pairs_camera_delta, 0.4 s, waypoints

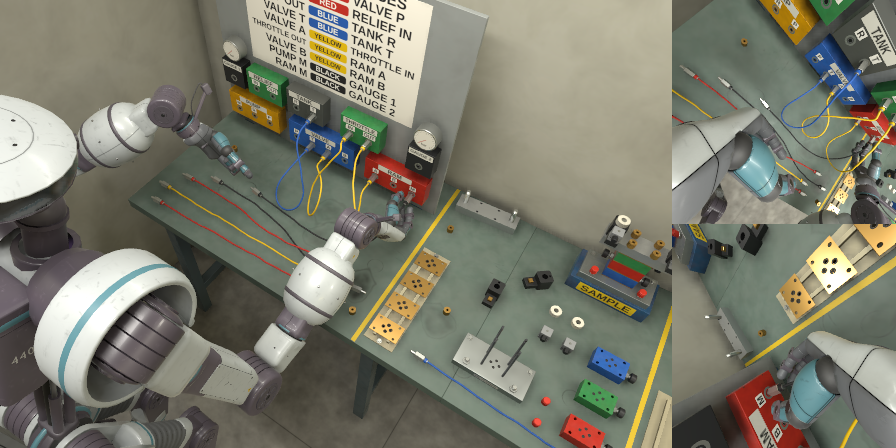R 188 -55 1496, 36 -68 64, 35 73 58, 37, tips 22 29 153, 33 87 155, 9 87 155. L -241 -140 1397, 73 68 -6, 3 -12 -99, 16, tips 22 -32 153, 23 -83 155, 9 -54 93. Base. Camera 2067, 2 -59 -80

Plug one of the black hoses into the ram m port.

R: position x=+0 y=+0 z=+0 grip=-15 thumb thumb_x=+0 thumb_y=+8 thumb_z=+1 index index_x=+0 index_y=-9 index_z=+0 middle middle_x=+0 middle_y=-8 middle_z=+0 | L: grip=-1 thumb thumb_x=+0 thumb_y=+1 thumb_z=+0 index index_x=+0 index_y=+0 index_z=+0 middle middle_x=+0 middle_y=+0 middle_z=+0 | base forward=+0 left=+0 turn_left=+0.0
